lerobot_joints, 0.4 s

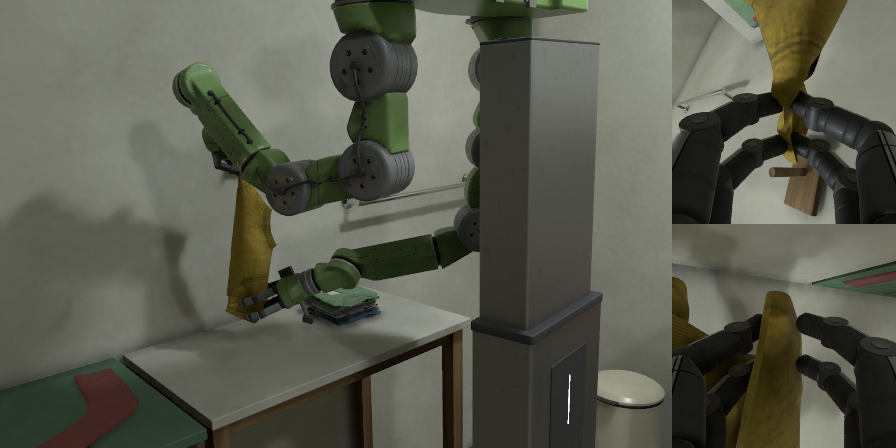R joints -41 4 -7 83 146 16 118, 532 150 111, 78 51 -38, -55 84 0, 19, tips 18 -18 146, 18 17 147, -18 17 147, -18 -17 147. L joints 12 0 65 71 108 -148 -57, 559 121 439, 31 -63 -71, 74 63 -24, 0, tips 19 9 144, 18 -6 143, -18 -3 142, -18 9 146. Torso joints 845. Base. Camera -606 999 579, 69 -70 -20, -72 -70 -4
{"right_j1.pos": -40.7, "right_j2.pos": 4.5, "right_j3.pos": -7.0, "right_j4.pos": 82.7, "right_j5.pos": 146.2, "right_j6.pos": 16.4, "right_j7.pos": 117.9, "right_grip.pos": 15, "right_thumb_x.pos": 18.4, "right_thumb_y.pos": -17.6, "right_thumb_z.pos": 146.3, "right_index_x.pos": 18.4, "right_index_y.pos": 17.0, "right_index_z.pos": 146.5, "right_middle_x.pos": -18.4, "right_middle_y.pos": 17.0, "right_middle_z.pos": 146.5, "right_ring_x.pos": -18.4, "right_ring_y.pos": -17.0, "right_ring_z.pos": 146.5, "left_j1.pos": 11.5, "left_j2.pos": 0.2, "left_j3.pos": 64.9, "left_j4.pos": 70.9, "left_j5.pos": 107.8, "left_j6.pos": -148.0, "left_j7.pos": -56.6, "left_grip.pos": 0, "left_thumb_x.pos": 19.0, "left_thumb_y.pos": 9.2, "left_thumb_z.pos": 144.0, "left_index_x.pos": 18.4, "left_index_y.pos": -6.0, "left_index_z.pos": 142.8, "left_middle_x.pos": -18.4, "left_middle_y.pos": -3.4, "left_middle_z.pos": 141.5, "left_ring_x.pos": -18.4, "left_ring_y.pos": 9.3, "left_ring_z.pos": 146.1, "t1.pos": 844.6, "forward.pos": 0.0, "left.pos": 0.0, "turn_left.pos": 0.0}

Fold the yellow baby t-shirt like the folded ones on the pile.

{"right_j1.pos": -40.7, "right_j2.pos": 4.5, "right_j3.pos": -7.0, "right_j4.pos": 82.7, "right_j5.pos": 146.2, "right_j6.pos": 16.4, "right_j7.pos": 117.9, "right_grip.pos": 4, "right_thumb_x.pos": 18.4, "right_thumb_y.pos": -11.1, "right_thumb_z.pos": 146.3, "right_index_x.pos": 18.4, "right_index_y.pos": 9.1, "right_index_z.pos": 146.6, "right_middle_x.pos": -18.4, "right_middle_y.pos": 9.1, "right_middle_z.pos": 146.6, "right_ring_x.pos": -18.4, "right_ring_y.pos": -9.2, "right_ring_z.pos": 146.6, "left_j1.pos": 11.6, "left_j2.pos": 0.2, "left_j3.pos": 64.9, "left_j4.pos": 70.9, "left_j5.pos": 107.8, "left_j6.pos": -148.0, "left_j7.pos": -56.7, "left_grip.pos": 0, "left_thumb_x.pos": 18.7, "left_thumb_y.pos": -16.7, "left_thumb_z.pos": 128.0, "left_index_x.pos": 18.4, "left_index_y.pos": 27.4, "left_index_z.pos": 119.6, "left_middle_x.pos": -18.4, "left_middle_y.pos": 27.7, "left_middle_z.pos": 119.7, "left_ring_x.pos": -18.4, "left_ring_y.pos": -29.4, "left_ring_z.pos": 117.3, "t1.pos": 844.6, "forward.pos": 0.0, "left.pos": 0.0, "turn_left.pos": 0.0}
